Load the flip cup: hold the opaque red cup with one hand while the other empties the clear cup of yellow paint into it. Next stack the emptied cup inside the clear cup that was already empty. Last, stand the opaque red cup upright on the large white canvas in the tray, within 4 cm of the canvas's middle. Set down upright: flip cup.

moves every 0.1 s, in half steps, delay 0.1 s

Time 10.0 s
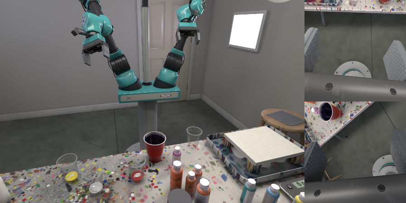C525 R430542454520578441408536517094 L542526497503570428400496492094

hold
R499504496502508494500 L497504495
R497510489506520485500 L495510490501500498500
R494518477514536473500 L491516481501500496500
R492524469519552462500 L489522474500502494500
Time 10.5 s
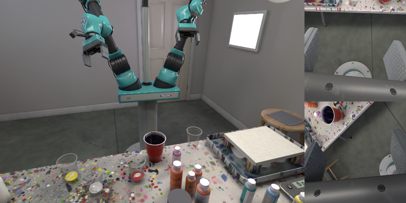C525 R429543452520579442414542528094 L542528495504570429400497492094

R490530462522564454500 L483530464500502492500
R489532457525572451500 L481534459498502491500
R490536455525574449500 L479540452498502491500
R489534457525576449500 L479540450498502491500
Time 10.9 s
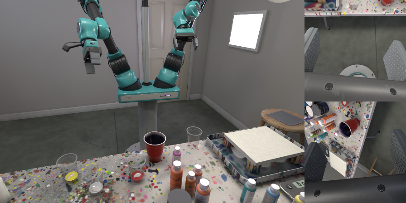C525 R427550443520582446458557571094 L538535487507569428400503494094

R490534457525576451500 L475542449496504491500
R490534455525576451500 L475542449496504491500
R490534455525576451500 L477540450496504493500
R490532455523578450500 L477540452493504494500
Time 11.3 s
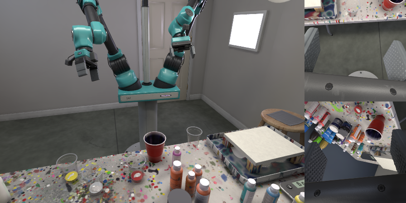C525 R425558433522584450526545586094 L533544476509567427401510496094

R488532455523578450500 L475542451493504494500
R490534455524576453500 L475542449493504494500
R490534455525578451500 L476542447493506496500
R490532455523578450500 L475540451492506498500
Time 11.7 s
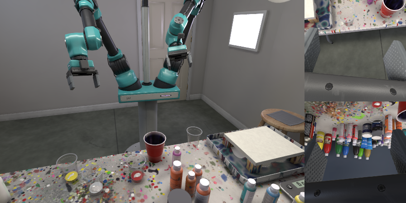C525 R423565423524584452581510558094 L527553465510563423401514499094

R490532455522578452500 L475540451494506498500
R488534455525578451500 L475540449494506498500
R490534455525576451500 L475542449494506500500
R491534454525578451500 L473542448492508500500
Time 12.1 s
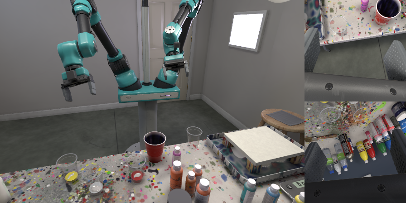C525 R420572414527583452595470500094 L522562454506560420401515503094

R490532455523576450500 L475540451493508502500
R489534453523578448500 L473540450493508502500
R491532454525576449500 L475540449493508504500
R491534454525576449500 L473542448494508505500
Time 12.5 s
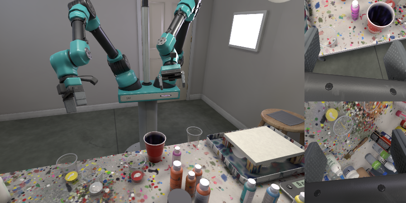C525 R418580403530582450561444444094 L516571442501555417401514508094

R490532455523574448500 L475542451494508505500
R488534455523574448500 L473540450494508507500
R489532453524574447500 L473540450494508507500
R491532454524574445500 L475540451496508507500
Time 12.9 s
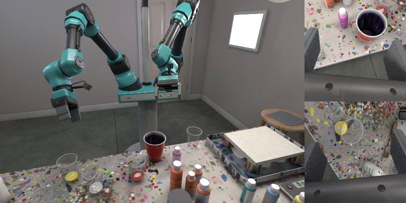C525 R416587393532579448496446416094 L510580431493552415401509514094

R489534453524574445500 L475542451495510509500
R490532455524570445500 L476538453495510509500
R491530458523564448500 L479534458496508507500
R492524464519552458500 L483528466498506508500
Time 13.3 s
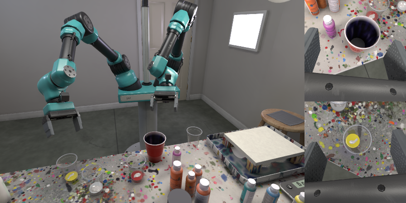C525 R413594383535575444434477428094 L505589420484549414402504521094

R493518473513538468500 L485524473498504506500
R497510482509526478500 L489518480499504504500
R498506491504516487500 L493510488
L497504495499500502500
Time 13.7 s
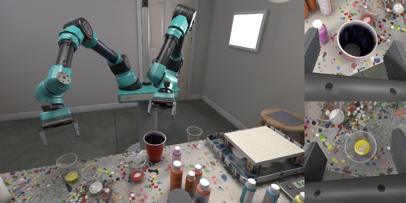C525 R412598378536572441415500448094 L502594415479547415403500524094

hold
hold
R500502500 L500500500
R500510500 L500514500496500501500
R500518500 L498530501491500502500
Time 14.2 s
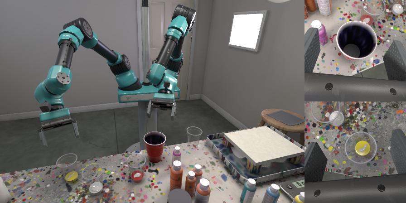C525 R412598378536572440414500449094 L501594415479547414403500524094

R500528500 L495550503487502502500
R498534499 L493566504482502505500
R498542499 L493578504477502506500
R500546500500502500497 L491584504477500506500
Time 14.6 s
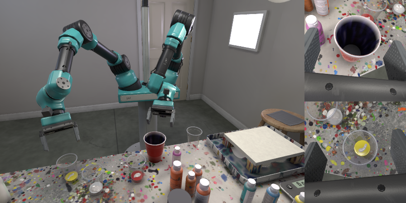C525 R412604378536572440414500449094 L500604415477538410403500525094

R502552499 L490586499477500506500
R501548496500500500495 L490578491478502504500
R502542492 L488562471484502504500
R504534493 L484540454491500504500
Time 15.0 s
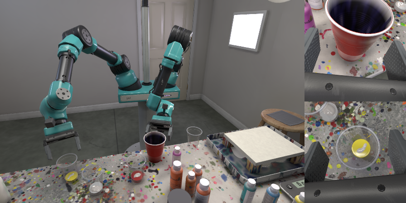C525 R412614377535572440414500449087 L498622414475522406403500526094

R504526493 L487520452
R504520495500500500491 L489510459500500500491
R501512496 L492502471
R501508496 L495500482
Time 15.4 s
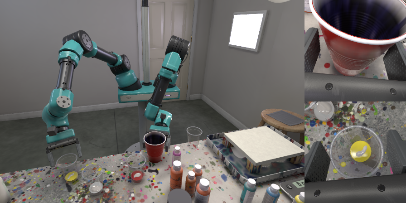C525 R413620376535572440414500449079 L495628405474517405403500526092

R501504498 L498500491
hold
hold
hold
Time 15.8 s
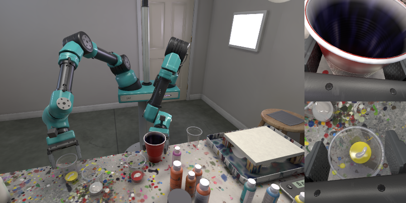C525 R413621375535572440414500449078 L495628402474518405403500526085

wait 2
R500500500500500500497 L500498500500500500497
L500498500500500500496
L500500500
R500500500500500500497 L500502500500500500497
hold
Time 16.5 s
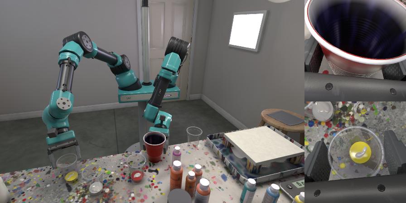C525 R413621375535572440414500449075 L495628402474518405403500526081

R500500500500500500497
hold
hold
hold
L500500500500500500497
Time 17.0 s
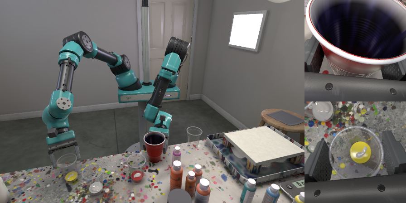C525 R413621375535572440414500449071 L495628402474518405403500526079

R500494500500500500497 L500498500500500500496
R500484500500498500496 L500492500500500500509
R502470501500496500509 L500480500500500500497
R502456501500494500497 L500472500500500500496
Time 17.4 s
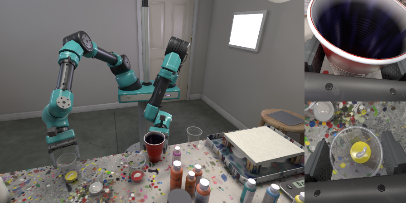C525 R413620375536572440414500449069 L495627402474518405403500526078

R502440501500492500496 L500464500500500500509
R502428501500488500509 L500454500500500500509
R505420504500484500509 L500444500
R508416507500480500509 L498440499
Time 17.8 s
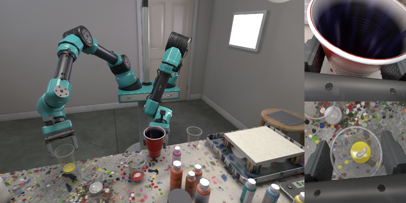C525 R413607375539572443418500443068 L495619402474517405403500526077

R518418511500476500509 L487436500500502500500
R525428516500470500500 L474436505500506500500
R532444520500466500500 L454450509500510500500
R536464521500464500500 L432470511500516500500
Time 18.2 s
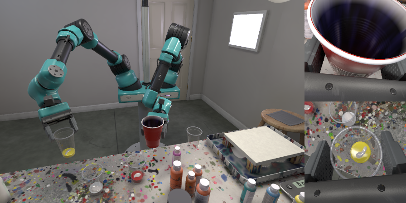C525 R417590378549572451429500429068 L492606403473517405404500528077

R539478524500464500500 L419488514498518499500
R539484524501464498500 L414500515500518500500
R538486526501464498500 L418504516500518500500
R538488526500464500500 L428506512500516500500
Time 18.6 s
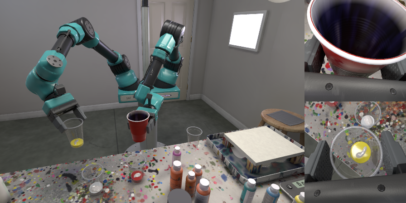C525 R425584383560572466451500413068 L475602406461517409408500539077

R540488526500466500500 L440506512500514500500
R539488524500466500500 L458504509500510500500
R538486526500464500500 L476502505500506500500
R536488525500464500500 L491500502
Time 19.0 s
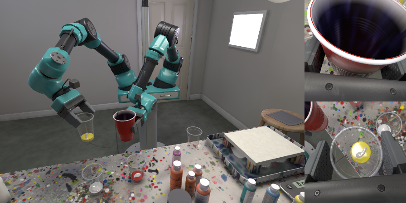C525 R434581388567572483476500403068 L462603408452518414413500548077

R536488525500466500500 L498500499
R533490524500470500500
R528490519500474500500
R521492514500480500500
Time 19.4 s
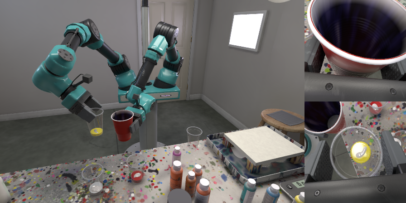C525 R442578394569572501501500400068 L461603408451518414413500549077

R512496508500488500500
R503498503
hold
hold
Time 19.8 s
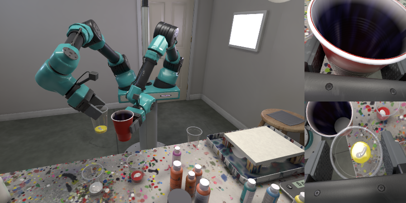C525 R445577396569572508511500401068 L461603408451518414413500549077

hold
R507498490494488507507
R516496482487476515500
R524494482482468520500
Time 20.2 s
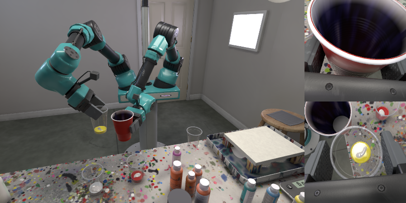C525 R446577394566575509517497402068 L461603408451518414413500549077

R525492484477464522500
R532492489473458521500
R540490491469448522500
R549488497463438520500
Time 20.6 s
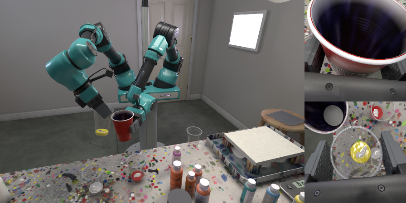C525 R452575391550586512547485413067 L461603408451518414413500549077

R557488506458428517500
R555486518452418509500
R550488527450414500500
R541486537450412492500
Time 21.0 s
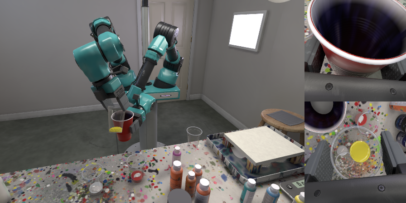C525 R464572394535593505587469461067 L461603408451518414413500549077

R532488541452414486500
R520486537454420478500
R509488534458428473500
R502490528462436466500
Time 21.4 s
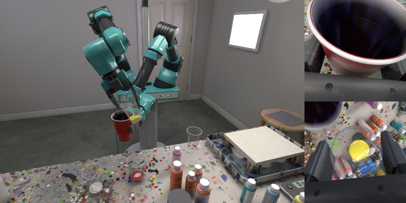C525 R470570402547588497584457532067 L461603408451518414413500549077

R502490523464442458500
R497492518467454455500
R491494516472464454500
R490502512475472455500
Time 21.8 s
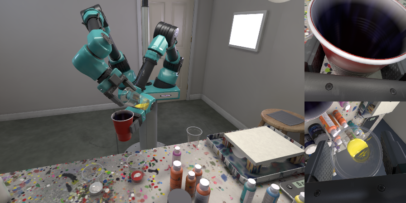C525 R470568407572570498549451572067 L461603408451518414413500549077

R490508507480480455500
R488510505484486456500
R486512504483488458500
R488514505485490460500
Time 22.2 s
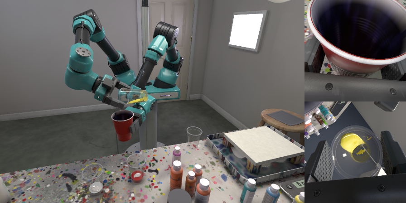C525 R468570409590543501522451584067 L461603408451518414413500549077

R489510503486494463500
R491506504489496468500
R491504504491498472500
R493502502492498477500
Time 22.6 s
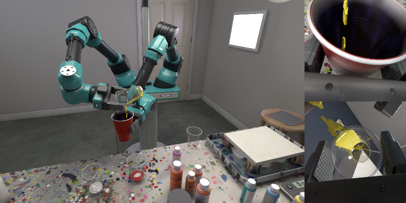C525 R466572410598518502506456590067 L461603408451518414413500549077

R496502501494498479500
R496502501494498484500
R496502501496500486500
R498502501498500487500
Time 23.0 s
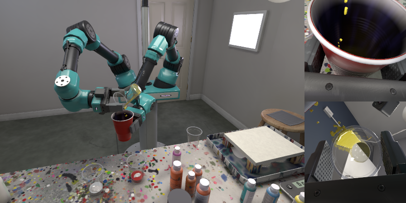C525 R464572410600504503499461592067 L461603408451518414413500549077

R498502501497498489500
R498500501496500491500
R498500501498500493500
R498502501499500496500
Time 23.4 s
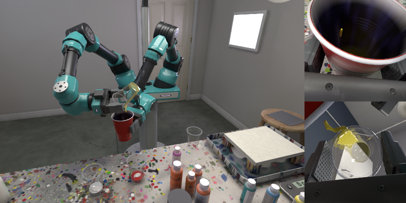C525 R464572411600496503496463593067 L461603408451518414413500549077

R498502499499500496500
hold
R500500500499500498500
R499500502497500497500
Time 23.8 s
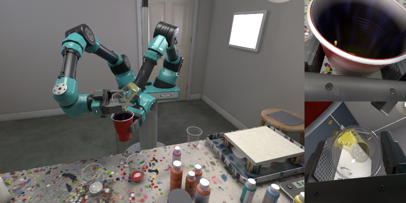C525 R464572411600493503495464593067 L461603408451518414413500549077

R499500502499500496500
R500500500
R500500500499498498500
hold
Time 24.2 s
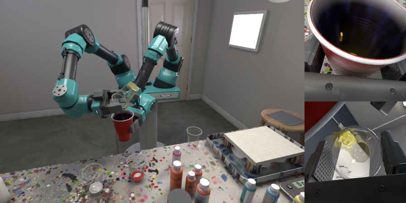C525 R464573411600491503494465593067 L461603408451518414413500549077

R498500499499500498500
hold
R500500500499500496500
hold
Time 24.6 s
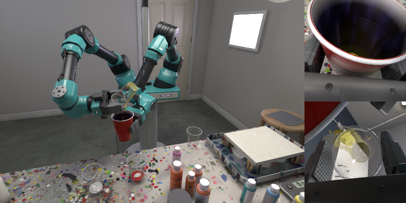C525 R463572411599489504493466594067 L461603408451518414413500549077

R500502500
R500500500499500498500
hold
R498502499
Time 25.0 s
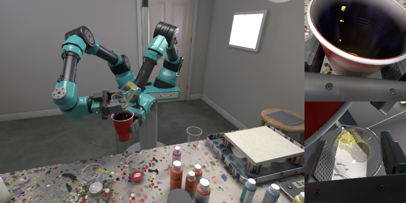C525 R463572411599487504492467594067 L461603408451518414413500549077

R498502501501500498500
hold
hold
R500500500499500498500
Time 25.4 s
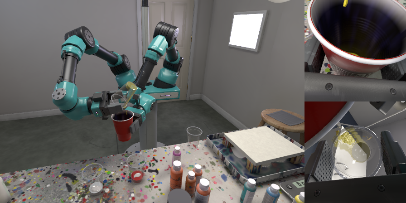C525 R463573411599486504492467594067 L461603408451518414413500549077

hold
hold
hold
hold
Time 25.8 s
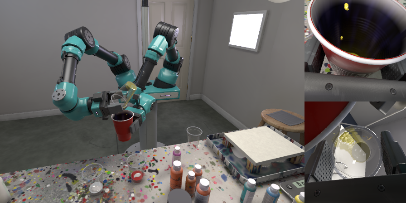C525 R463573411599485504491467594067 L461603408451518414413500549077

hold
R500500500499500498500
hold
hold
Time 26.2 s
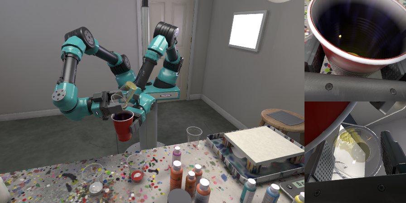C525 R463573411599484504491468594067 L461603408451518414413500549077

hold
hold
hold
hold
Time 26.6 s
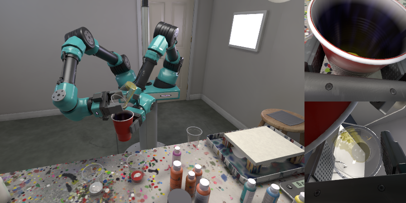C525 R463573411599484504491468594067 L461603408451518414413500549077

hold
hold
R502496499505500512500
R507492498509502526500
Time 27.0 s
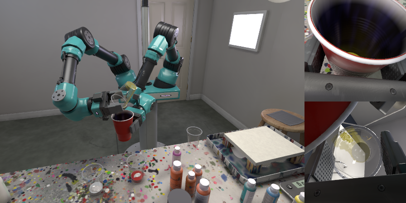C525 R463573411599485504491467594067 L461603408451518414413500549077

R511486497515502542500
R516484494519504556500
R519482493523506565500
R519482491525510570500
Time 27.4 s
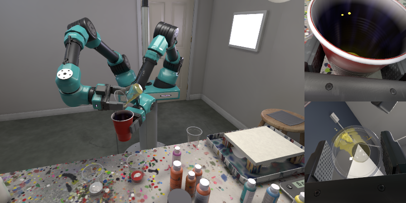C525 R466570410598519502507455589067 L461603408451518414413500549077

R516484488528516569500
R516486488529524565500
R513492485531532559500
R509498484534538554500 L504500501
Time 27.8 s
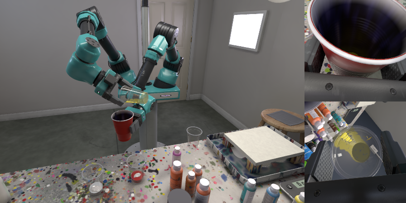C525 R469567407577563499543449574067 L461603408451518414413500549077

R506506481536546548500 L518496501500498500500
R502510478534550541500 L537490500500494500500
R495512476537556531500 L561486499500490500500
R487512473539560524500 L581482501500488500500
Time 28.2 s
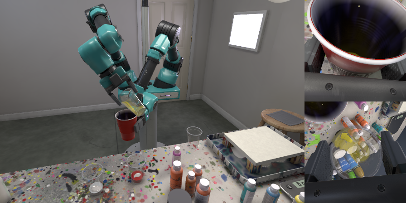C525 R470567402551586496580454539067 L467602409454518413412500547077

R487512473538562519500 L596480501500486500500
R490512476537562515500 L602480500500484500500
R506514487536564506500 L604482499500484500500
R529518500535564502500 L606484500500484500500
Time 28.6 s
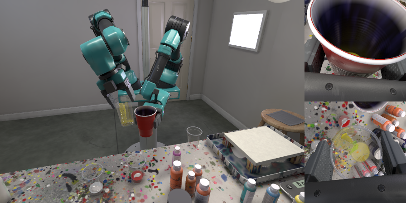C525 R467570397539592501591462485067 L488598409464518408407500537077

R560520515535564495500 L608486500500482500500
R583526530532562489500 L606490502500482500500
R595524540527558485500 L608492502500482500500
R598524543523552484500 L610494501500484500500
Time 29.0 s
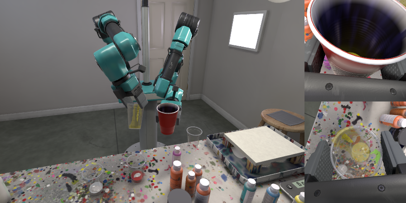C525 R482575401545589504570468436067 L512595409476518405403500524077

R598524543524550482500 L608498500500484500500
R598524543524550482500 L606500502500482500500
R600522542522550483500 L608500502500482500500
R600522542522550483500 L610498503500482500500
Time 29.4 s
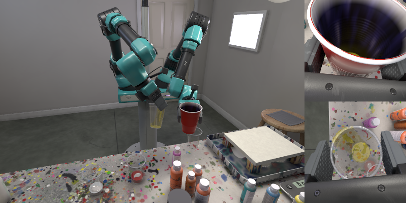C525 R503580411557582499536475410067 L535594409488518402401500512077

R598524543522550483500 L608500502500484500500
R596524543522550483500 L608500502500484500500
R591522539522546483500 L608500502500482500500
R584522535519542485500 L608500502500482500500
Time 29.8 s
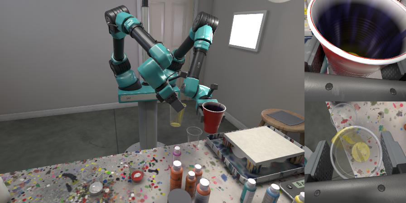C525 R525585420564576489496489401067 L559594409501518402400500499077

R563516527515534490500 L606502502500484500500
R544510519510524493500 L608504502500484500500
R522506511506512495500 L607508504501482498500
L607514504501482498500
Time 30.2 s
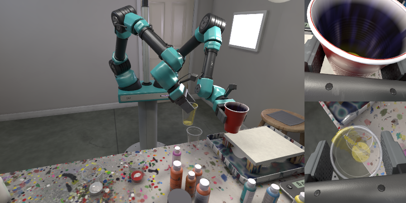C525 R537588425567572481473500404067 L583595410513518402401500487077

L605518504500484500500
L605522504500484500500
L597526503500484500500
L585528502500486500500
